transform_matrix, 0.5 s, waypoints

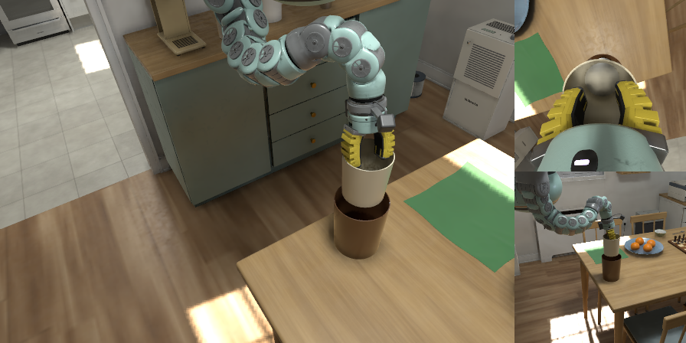R 139 406 1025, 4 23 -97, 98 -18 0, 43. Camera 556 816 1522, -29 -68 -68, -87 47 -10
matrix: 0.176 0.983 0.043 0.139 0.955 -0.181 0.233 0.406 0.237 0.000 -0.971 1.025; gripper: 0.043

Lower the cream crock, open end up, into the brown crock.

matrix: 0.177 0.983 0.043 0.140 0.955 -0.182 0.233 0.406 0.237 -0.001 -0.971 1.026; gripper: 0.057
